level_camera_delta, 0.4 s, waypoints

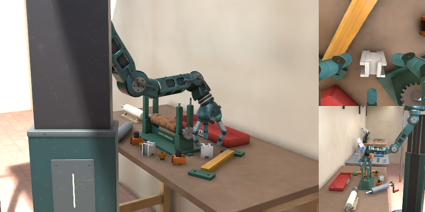R 193 504 1506, 0 100 9, -88 -4 47, 75, tips 0 -45 152, 38 22 153, -41 23 153. Base. Camera 574, 0 24 97, 100 -1 0

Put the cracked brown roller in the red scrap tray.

R481407525500497501549t500474500i524514500m479512500 B500500500
